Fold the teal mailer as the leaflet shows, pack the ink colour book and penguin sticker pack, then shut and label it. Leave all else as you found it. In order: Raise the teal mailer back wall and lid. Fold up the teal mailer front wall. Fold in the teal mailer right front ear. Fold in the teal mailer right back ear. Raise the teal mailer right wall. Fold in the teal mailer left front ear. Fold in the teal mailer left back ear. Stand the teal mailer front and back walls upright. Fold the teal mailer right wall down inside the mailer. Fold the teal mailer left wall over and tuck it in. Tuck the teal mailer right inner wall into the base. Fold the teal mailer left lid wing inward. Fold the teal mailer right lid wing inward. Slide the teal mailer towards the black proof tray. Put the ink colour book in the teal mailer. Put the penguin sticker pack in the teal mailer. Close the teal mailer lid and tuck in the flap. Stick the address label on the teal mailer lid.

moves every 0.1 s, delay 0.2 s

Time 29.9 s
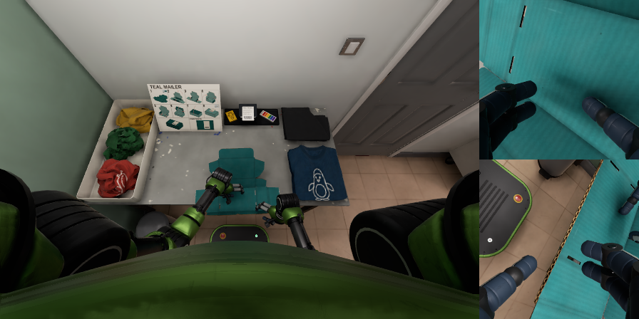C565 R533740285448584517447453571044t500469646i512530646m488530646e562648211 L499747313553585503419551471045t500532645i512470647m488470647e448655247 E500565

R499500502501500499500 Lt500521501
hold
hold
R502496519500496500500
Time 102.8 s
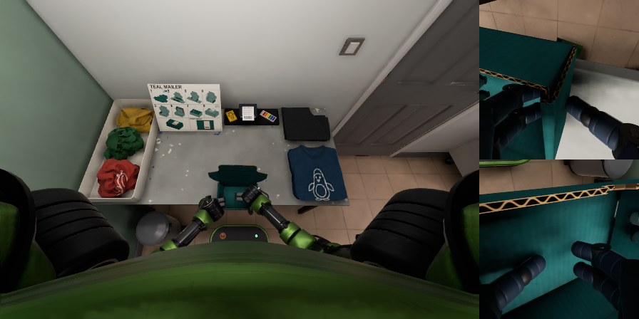C565 R505749308452585519413452495026t500478646i512521647m488521646e566654237 L474747304528588538404528506018t500514643i512477646m488480647e429650223 E500565

Lt500493498i500506499m500512496
Lt500491497i500506498m500512496
Lt500490496i500507498m500514495
Lt500489496i500508498m500515495
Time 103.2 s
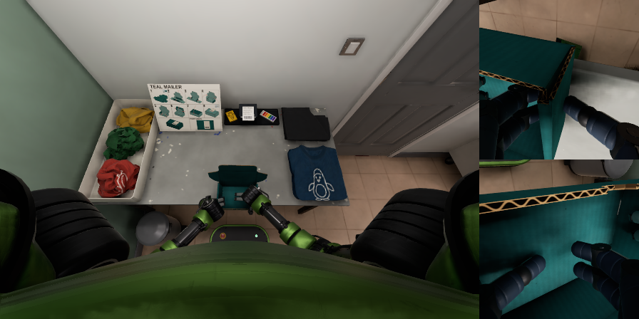C565 R505749308452585519413452495026t500478646i512521647m488521646e566654237 L474747304527588538404527506012t500512643i512481645m488483647e429650223 E500565

L499499501500500494500
L499499501500500489500t500488495i500509497m500516494
L498499501500499487500t500487494i500510497m500517494
L499498501500499489500t500487494m500519493
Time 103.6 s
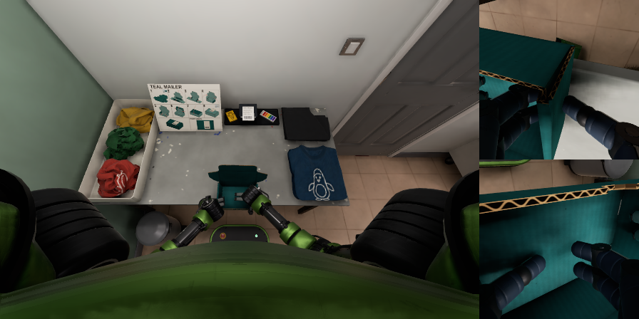C565 R505749308452585519413452495026t500478646i512521647m488521646e566654237 L473747304528588538404528506011t500511643i512482646m488483647e429650222 E500565

L500498501500500493500t500486493i500510496m500519492
L501498500500500496500t500485493m500519492
L501498500t500484492m500519492
hold
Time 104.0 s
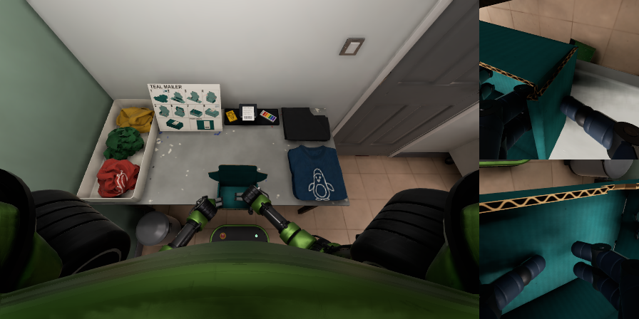C565 R505749308452585519412452495027t500478646i512521647m488521646e566654237 L473747304539584538409540506005t500509642i512487644m488486646e432649217 E500565

Lt500483491i500508497m500520491
hold
Lt500481490i500509497m500521490
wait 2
R499494500t500475501i500504499m500504500 L501498500500500504500
R494483501500500501500 L501498500500500509500
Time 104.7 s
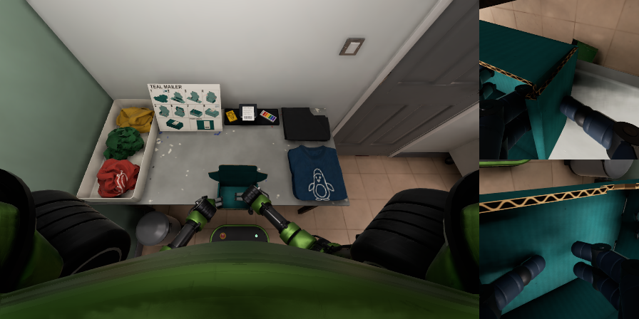C565 R505749308452586519412452495027t500477646i512521647m488521646e566654237 L473747304540583538409541506004t500508642i512488645m488486647e432649217 E500565

R486480504500499502500t500477501i500504500 L501498500500500511500t500482491m500523489
R478483507500499504500t500488500 L500498500500499510500
R465483512499498506500t500499500 L500499500500499508500
R454481514499497507500t500511500 L501499500500500507500
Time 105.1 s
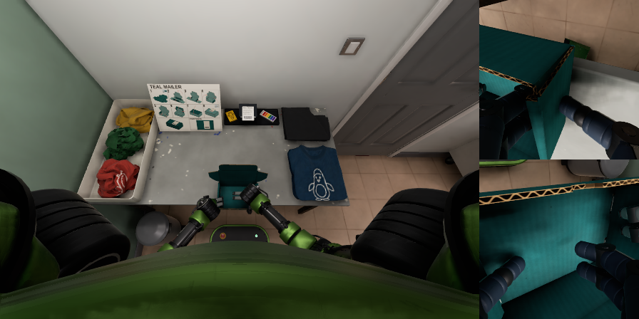C565 R503745308451585519413451495051t500456647i512524646m488525647e566654236 L473746304534586538406534506003t500508642i512487645m488486647e430649219 E500565

R446477517499497508500t500518499 L501500499500500507500t500487494i500506498m500517493
R447476516499497508500t500517499 L501500499500500507500t500489495i500504499m500515494
R457480513499498506500t500511499 L501500499500500506500
R471488509499498504500t500506499 L501500499500500504500t500488494
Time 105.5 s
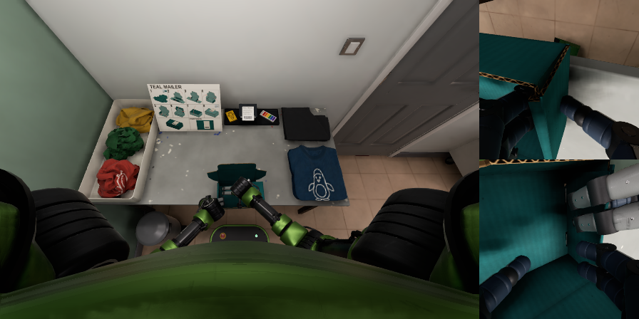C565 R487737313444581517417444492043t500466647i512525647m488525647e561655242 L473746304525589538403524506004t500508643i512487645m488487646e429650223 E500565

R485498505500499502500 Lt500487494i500506498
R494508502 L500500499500500499500
R498520500 L500500499
R499528499
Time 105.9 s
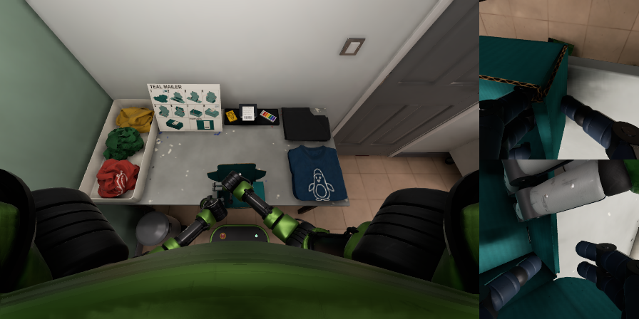C565 R477734316440579515420440491034t500474645i512525647m488525647e556655248 L473746303521590538402520506004t500508643i512486645m488488646e429651225 E500565

R499524500
R499515500
hold
hold
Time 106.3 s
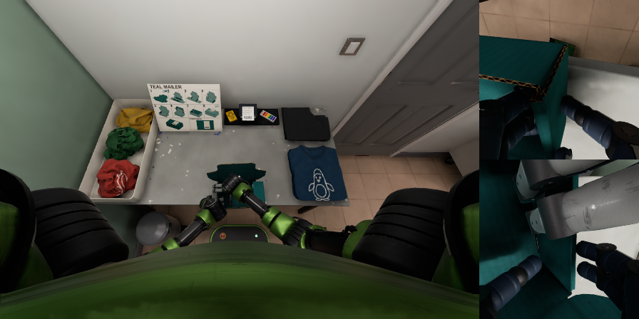C565 R476742316440578515420440491034t500474645i512525647m488525647e553655251 L473746304522590538402521506004t500508643i512486645m488488646e429651224 E500565

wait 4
R501499499 L500499498
hold
hold
hold
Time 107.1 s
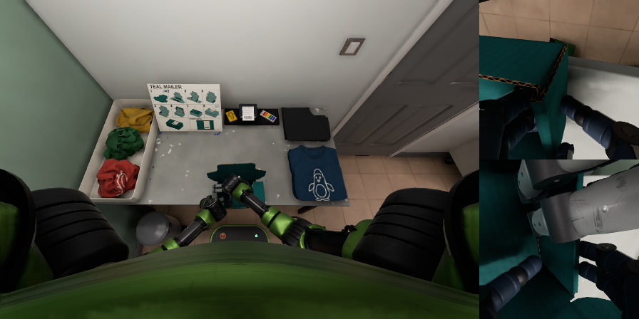C565 R476742317440578515420440491034t500474645i512525647m488525647e553655251 L473746303522590538402521506004t500508643i512486645m488488646e429651224 E500565

R500503500t500503500i500496500m500497500
R499506500t500505500i500495500m500495500 L500500499
R499507500i500495500
R499505500t500505500i500495500m500499500
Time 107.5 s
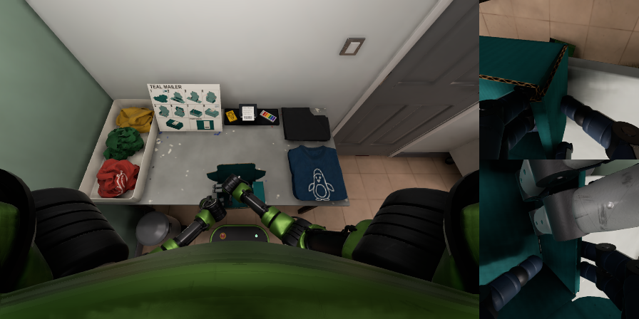C565 R476743317440578515420440491032t500475645i512523647m488524647e553655251 L473746303522590538402521506004t500508643i512486645m488488646e428650224 E500565

R500503499t500505500i500495500m500501500
Rt500505500i500494500
R500501499t500505500i500499500
Rt500505500i500500499
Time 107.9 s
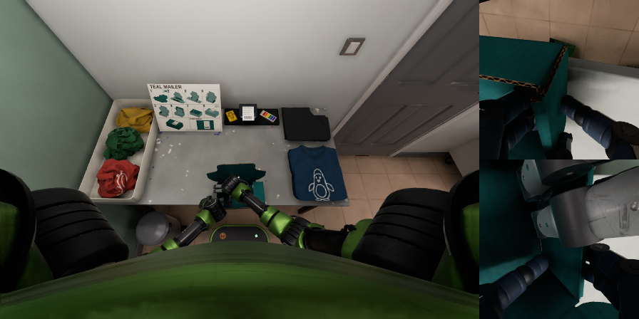C565 R476745317440578515420440491023t500481645i512519647m488523647e552655252 L473746303522590538402521506004t500508643i512486645m488488646e429650224 E500565

Rt500505500
Rt500505500
Rt500505500
Rt500505500
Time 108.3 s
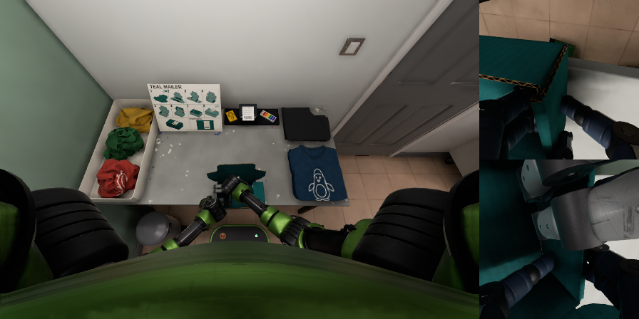C565 R475745317440578515420440491017t500487645i512519647m488523647e551655252 L473746303522590538402521506004t500508643i512486645m488488646e429650224 E500565

Rt500505500
Rt500502499i500497499m500497499 L501499499t500490495i500504499m500512495
Rt500504497i500494498m500494498 Lt500496499i500501500m500504499
Rt500507496i500491498m500492498 L501497499t500501500i500499500m500499500
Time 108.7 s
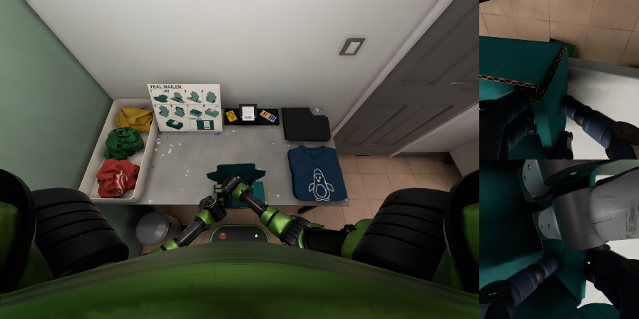C565 R475745317440578515420440491013t500491646i512520647m488523647e551655252 L473746303522590538402521506004t500508643i512486645m488488646e428650224 E500565

Rt500508496i500492498 L501494499t500502500i500498500m500498500
L501489499t500503500i500497500m500497500
Ri500493498 L501482499498500499500t500504500i500496500m500496500
L500476500494500498500t500509501i500494500m500494500
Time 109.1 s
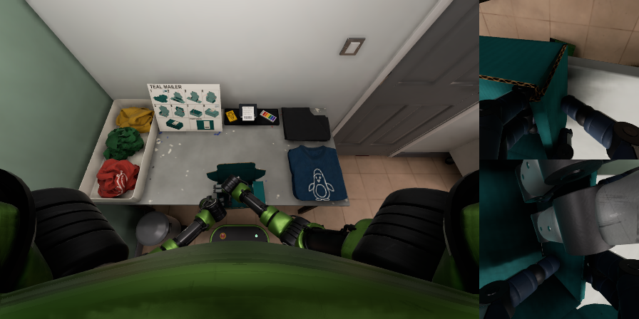C565 R475745317440578515420440491010t500492644i512517646m488520646e551655252 L473745303522590538402521506008t500510644i512484646m488485647e428650224 E500565

L496475502487501496500t500509502i500497501
L492478504481502493500i500498501
L488482505479503490500t500504501
L487485505481503489500
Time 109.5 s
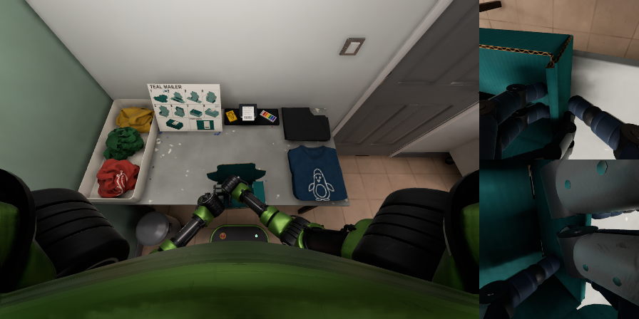C565 R475745317440578515420440491010t500492644i512517646m488520646e551655252 L473738303525592530403525504022t500519645i512480646m488480647e429650221 E500565

L490493502488502493500
L495502499495500498500t500501500
L498505497500499502500
hold
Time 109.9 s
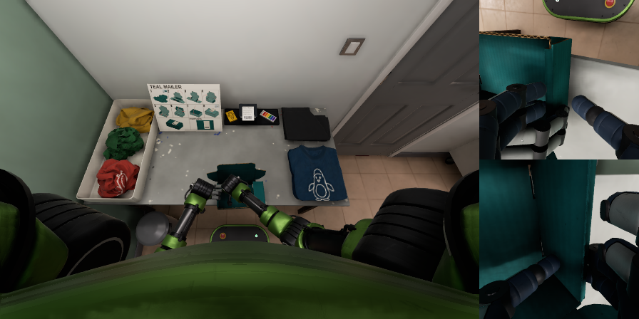C565 R475745317440578515420440491010t500492644i512517646m488520646e551655252 L469734304536593510407536501025t500521645i512479647m488479647e439651220 E500565

L500501498
hold
hold
L503508499500498500500
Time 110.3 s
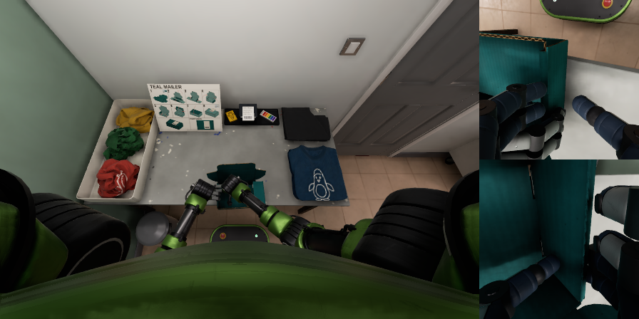C565 R475745317440578515420440491010t500492644i512517646m488520646e551655252 L469735304534594511406534500025t500522646i512479647m488479647e439651220 E500565

L504515499500497500500
L504517499
L501516499i500499501
R500499499500500500500 L500518499i500499503
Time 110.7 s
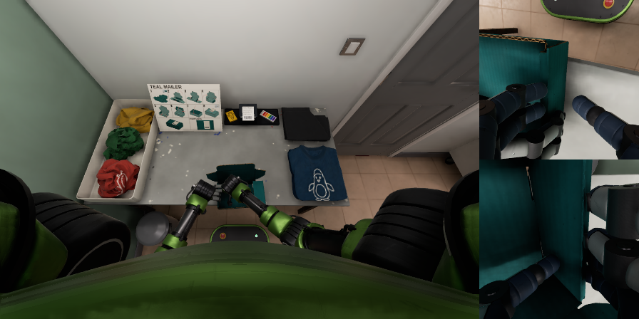C565 R475745317440579515420441491010t500492644i512517646m488520646e551655252 L469737304534593511406534499025t500522646i512480645m488479647e438651221 E500565

L500520498i500499505
Li500499506
Li500500507
hold
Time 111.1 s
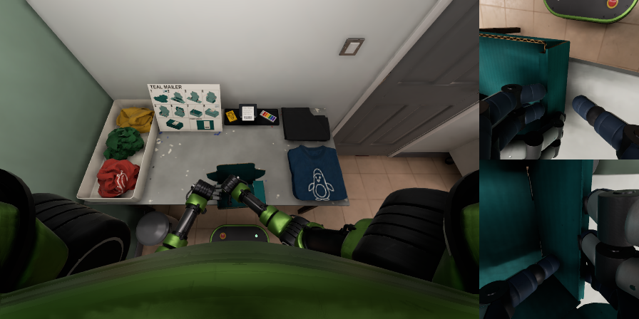C565 R475746318440579515420441491010t500492645i512517646m488520646e551655253 L469738305536593512407536498026t500522646i512478642m488479646e439652222 E500565

Li500500508
L501518497i500500509
hold
Li500499509
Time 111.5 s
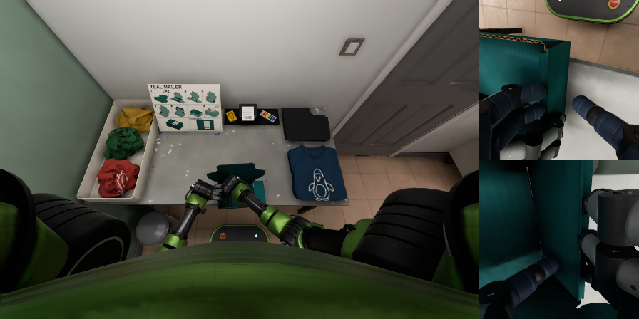C565 R475745318440579515420441492010t500492645i512517646m488520646e551655253 L469738305537592511407537498026t500522646i512478642m488479646e439652222 E500565

Li500499509
L501522498i500500509
L502524498
R500500501500500500500 L500500501500500500500t500501500m500499500
